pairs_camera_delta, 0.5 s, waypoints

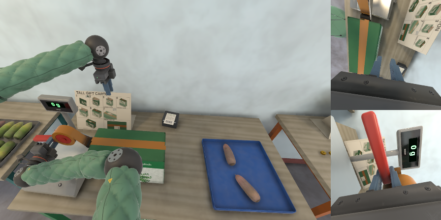R -580 144 794, 5 -68 73, -6 -74 -67, 22. L -273 -94 729, -2 73 68, 6 -68 73, 24. Base. Camera 915, 2 -74 -68

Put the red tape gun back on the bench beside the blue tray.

R: position x=+0 y=+46 z=+42 rotation rx=-0.3 ry=+1.7 rz=-1.5 grip=-22 | L: position x=+0 y=+0 z=+0 rotation rx=+0.0 ry=+0.0 rz=+0.0 | base forward=+0 left=+0 turn_left=+0.0
